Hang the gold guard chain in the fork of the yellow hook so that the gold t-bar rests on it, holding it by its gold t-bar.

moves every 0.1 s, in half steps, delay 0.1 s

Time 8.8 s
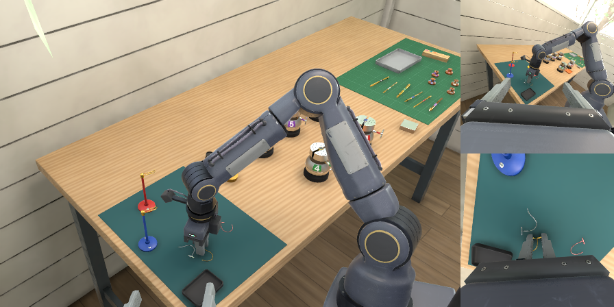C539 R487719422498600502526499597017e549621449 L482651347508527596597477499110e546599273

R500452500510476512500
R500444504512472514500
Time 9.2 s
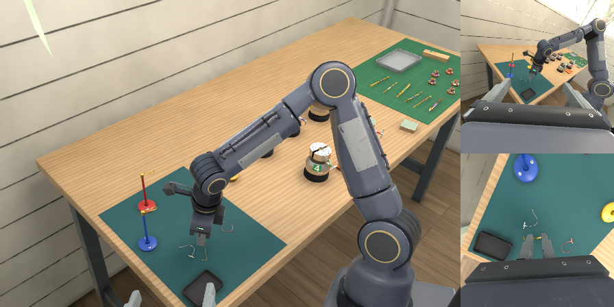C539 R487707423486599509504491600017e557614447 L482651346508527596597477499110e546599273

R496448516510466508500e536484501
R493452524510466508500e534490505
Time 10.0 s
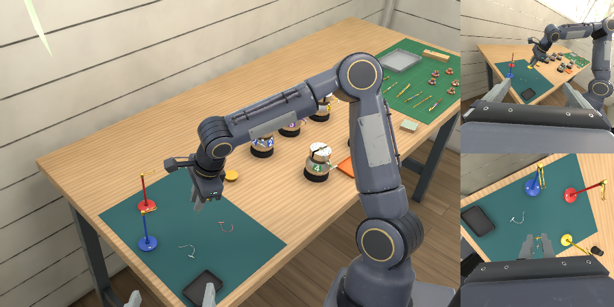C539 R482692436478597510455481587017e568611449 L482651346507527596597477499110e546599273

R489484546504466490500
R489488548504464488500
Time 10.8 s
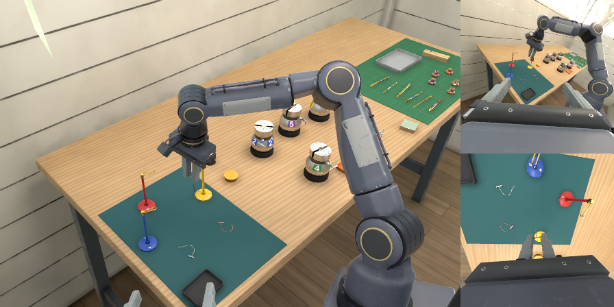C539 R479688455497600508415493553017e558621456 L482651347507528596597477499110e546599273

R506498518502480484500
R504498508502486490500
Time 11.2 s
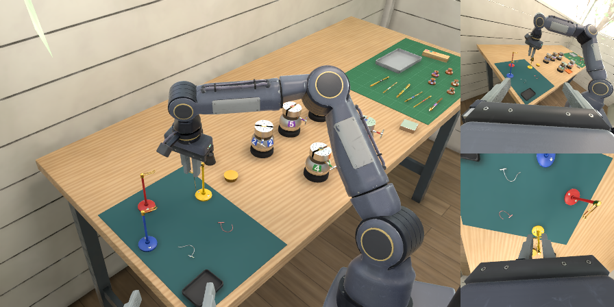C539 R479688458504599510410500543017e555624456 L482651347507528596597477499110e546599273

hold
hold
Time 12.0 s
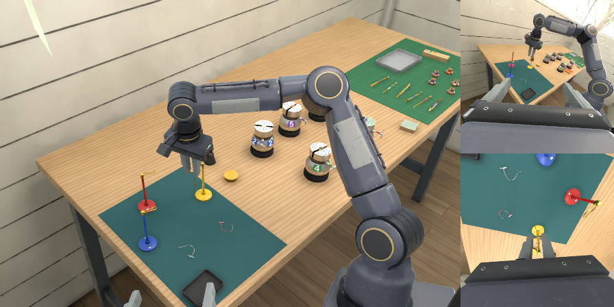C539 R479688458504599510410500543017e555624456 L482651347507528596597477499110e546599273

hold
hold
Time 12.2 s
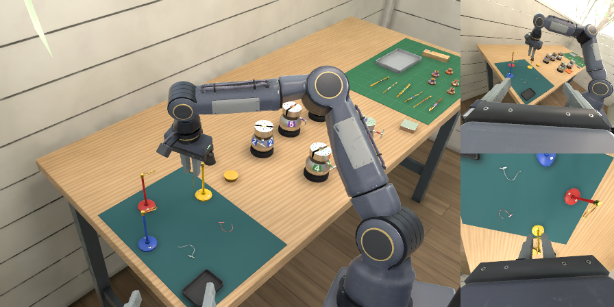C539 R479688458504599510410500543017e555624456 L482651347507528596597477499110e546599273

hold
hold
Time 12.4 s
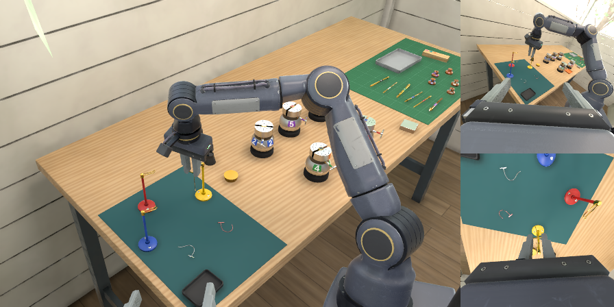C539 R479688458504599510410500543017e555624456 L482651347507528596597477499110e546599273

hold
hold
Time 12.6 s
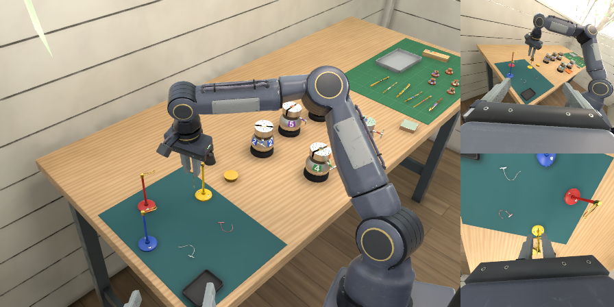C539 R479688458504599510410500543017e555624456 L482651347507528596597477499110e546599273

hold
R504498500
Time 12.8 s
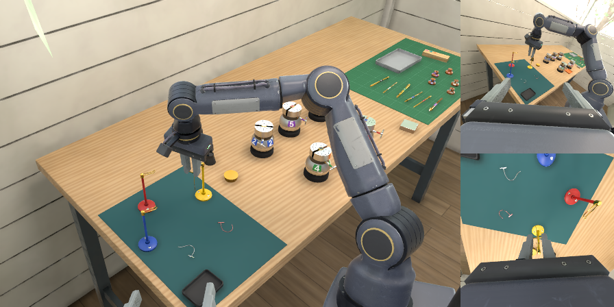C539 R479688458504599510410500543017e555624456 L482651347507528596597477499110e546599273

R506500504
R508500508500498500500
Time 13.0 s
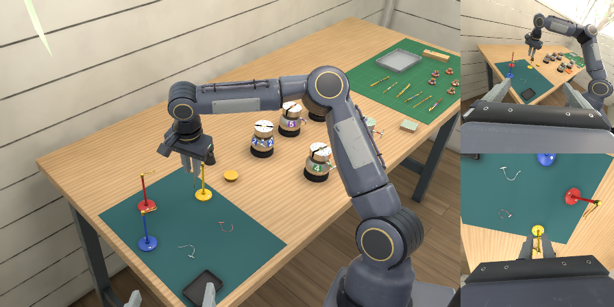C539 R479688458504599510410500543017e555624456 L482651347507527596597477499110e546599273

R510500512
R510498514
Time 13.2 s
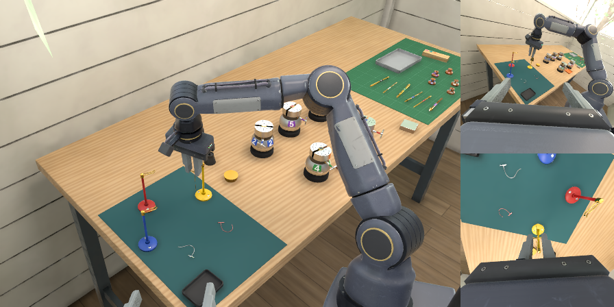C539 R480689459504599510409500542017e556623457 L482651347508528596597477499110e546599273

R510498514
R510498514
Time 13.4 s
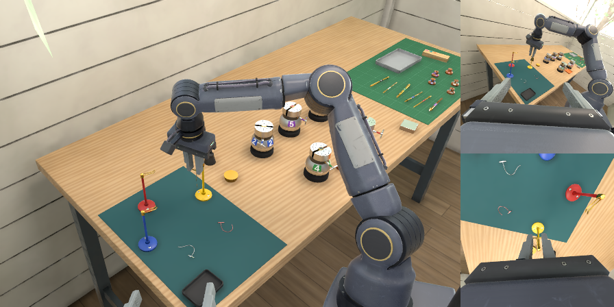C539 R481689461504599510409500542017e557623457 L482651347507528596597477499110e546599273

R510500514
R510502514
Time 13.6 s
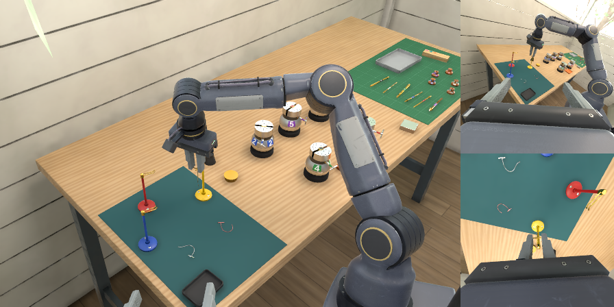C539 R482689463504599510409500542017e557623457 L482651347507528596597477499110e546599273

R508506514
R506508510
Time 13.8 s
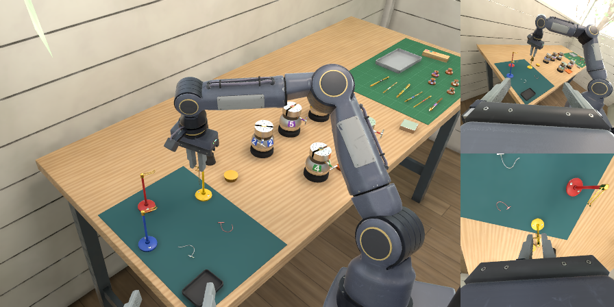C539 R482689464504599510409500542017e558623458 L482651347507528596597477499110e546599273

R504508504
R504506500
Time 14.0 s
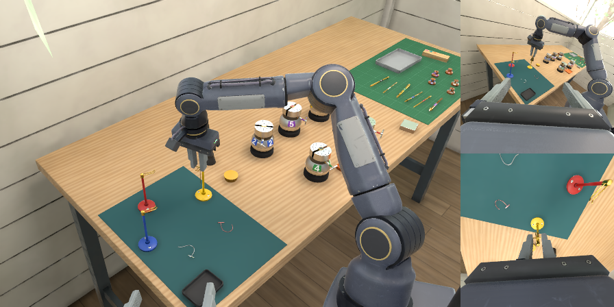C539 R483691465504599510409500542017e558624458 L482651347507528596597477499110e546599273

hold
R502500498
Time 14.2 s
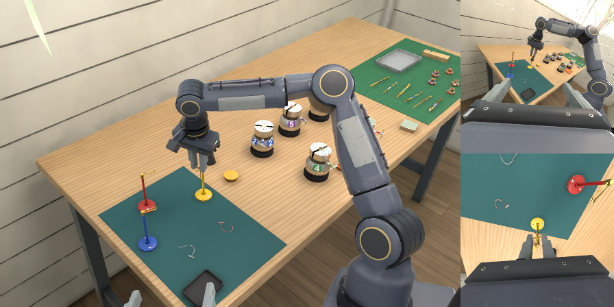C539 R483691465504599510409500542017e558624458 L482651347507528596597477499110e546599273

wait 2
R502500500500500498513
hold
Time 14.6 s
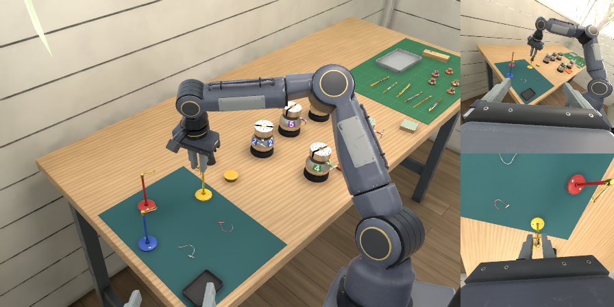C539 R483691465505599510409500542017e558624458 L482651347507528596597477499110e546599273

hold
hold
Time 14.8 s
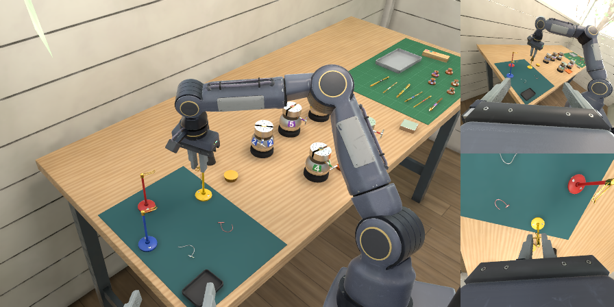C539 R483691465505599510409501542020e558624458 L482651347507527596597477499110e546599273

hold
hold
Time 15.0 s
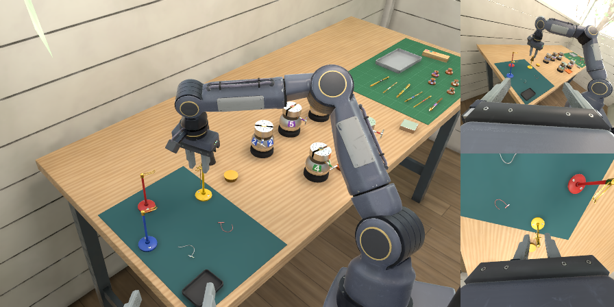C539 R483691465505599510409501542030e558624458 L482651347507528596597477499110e546599273

R500494498500500502515
R500490498500500504500
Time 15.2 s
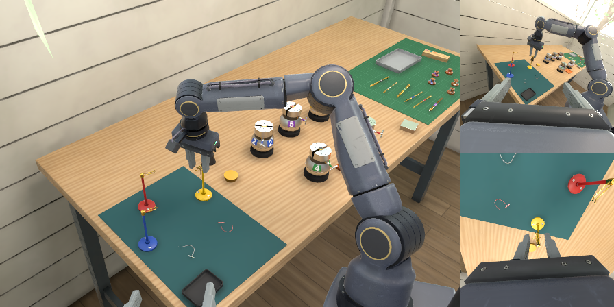C539 R483691465505599510409500542044e558624458 L482651347507528596597477499110e546599273

R504478496502500510522
R506460494506500516500
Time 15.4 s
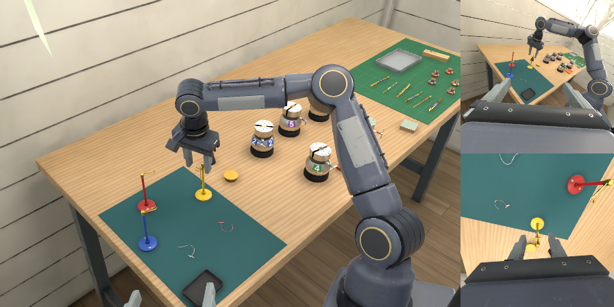C539 R483690465503599510409499542052e560622458 L482651347507528596597477499110e546599273

R512440490507498524529
R520426487507498530500e579448474
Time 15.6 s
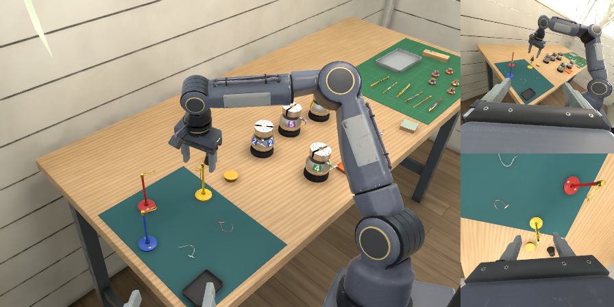C539 R483685464496599513410491542073e566617456 L482651347508528596597477499110e546599273

R530420483509498532529
R535428479507498530500
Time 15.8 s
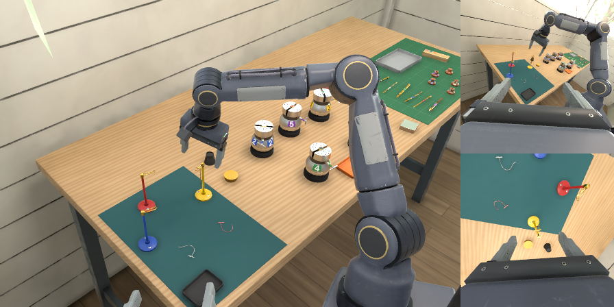C539 R486677463484597515411479541095e576611452 L482651347508527596597477499110e546599273

R530442481505498522500
R518468488504500512500
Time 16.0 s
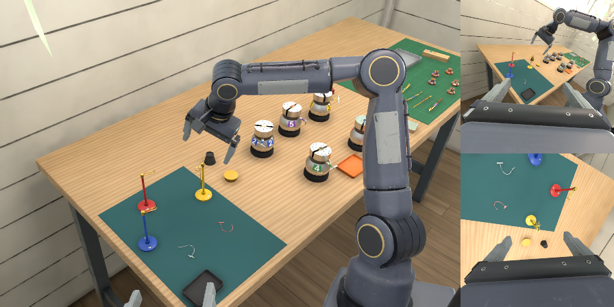C539 R490669461473595518414468540110e584605445 L483651346508527596597477499110e546599273

R510486494502500506500
hold
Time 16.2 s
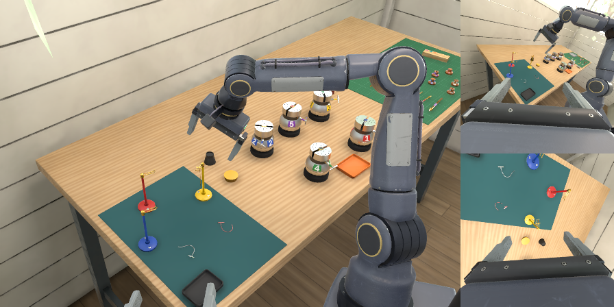C539 R491667460470593519415464539110e587603442 L482651346508527596597477499110e546599273

hold
hold
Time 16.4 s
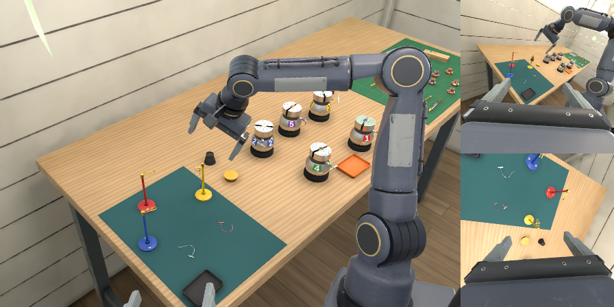C539 R491666460469593519415464539110e587603442 L482651347508528596597477499110e546599273

hold
hold
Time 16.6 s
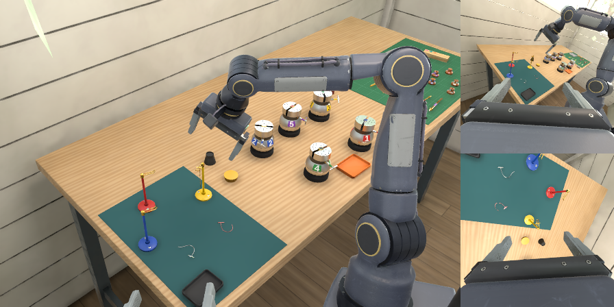C539 R491666460469593519415464539110e587603442 L482651347508528596597477499110e546599273

hold
hold
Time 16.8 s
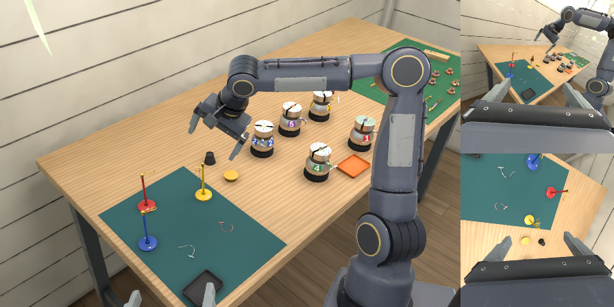C539 R491666460469593519415464539110e587603442 L482651347508527596597477499110e546599273

hold
hold
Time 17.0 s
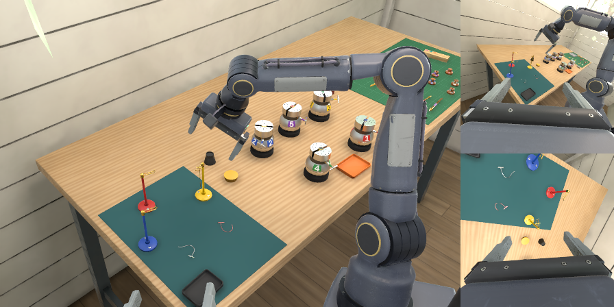C539 R491666460469593519415464539110e587603442 L482651347507528596597477499110e546599273

hold
hold
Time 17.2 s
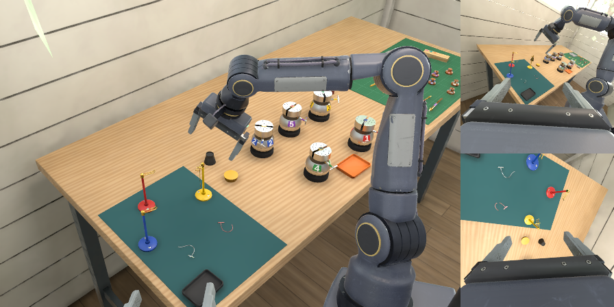C539 R491666460469593519415464539110e587603442 L482651347507528596597477499110e546599273

hold
hold
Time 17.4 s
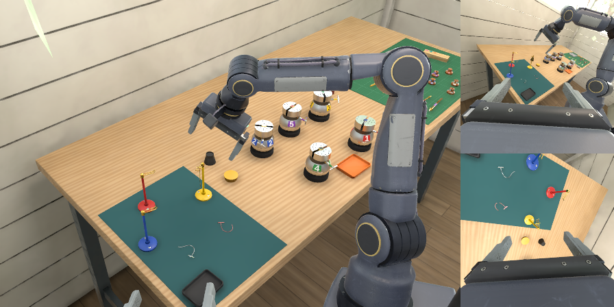C539 R491666460469593519415464539110e587603442 L482651347507528596597477499110e546599273

hold
hold
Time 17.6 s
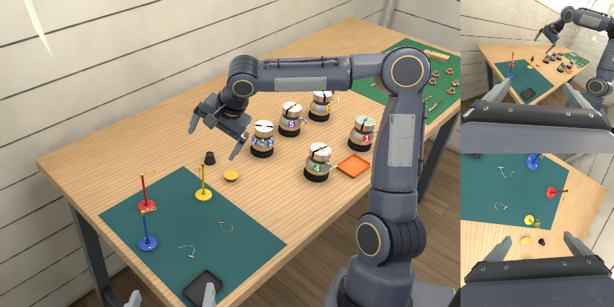C539 R491666460469593519415464539110e587603442 L482651347507528596597477499110e546599273

hold
hold
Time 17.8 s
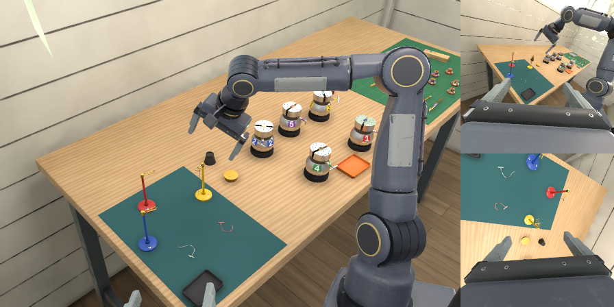C539 R491666460469593519415464539110e587603442 L482651347507528596597477499110e546599273

hold
hold
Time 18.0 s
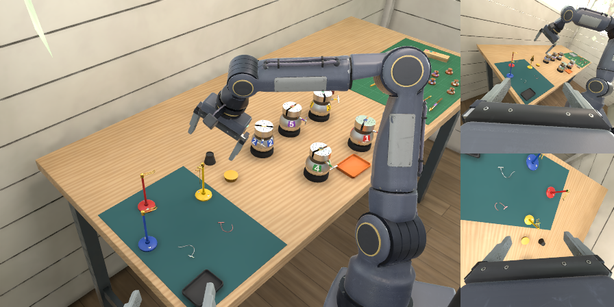C539 R491666460469593519415464539110e587603442 L482651347507528596597477499110e546599273

hold
hold
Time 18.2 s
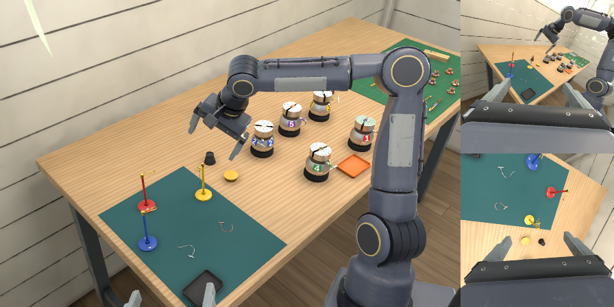C539 R491666460469593519415464539110e587603442 L482651347508528596597477499110e546599273

hold
hold
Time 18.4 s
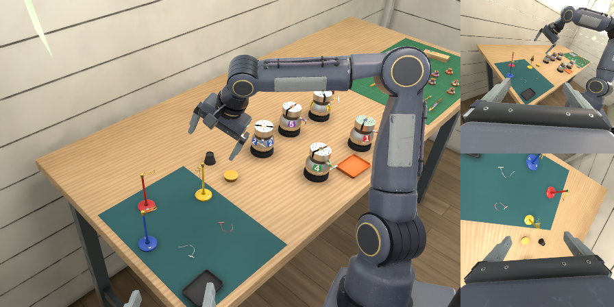C539 R491666460469593519415464539110e587603442 L482651347507528596597477499110e546599273

hold
hold
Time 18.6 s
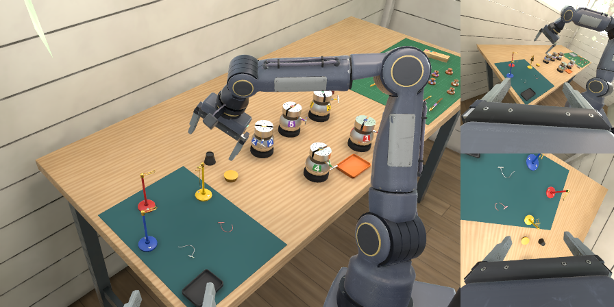C539 R491666460469593519415464539110e587603442 L482651347508528596597477499110e546599273

hold
hold
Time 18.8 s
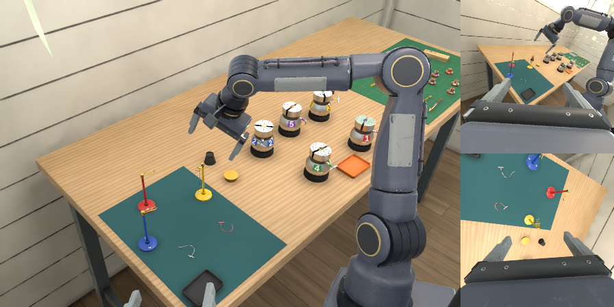C539 R491666460469593519415464539110e587603442 L482651347507528596597477499110e546599273

hold
hold
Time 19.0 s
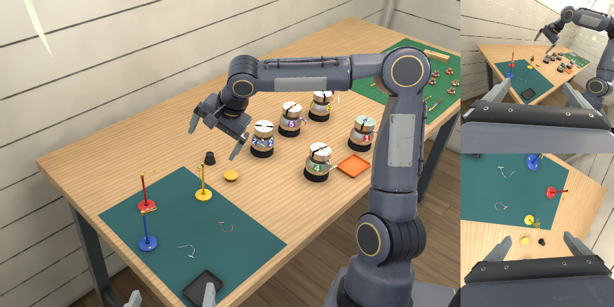C539 R491666460469593519415464539110e587603442 L482651347508528596597477499110e546599273

hold
hold
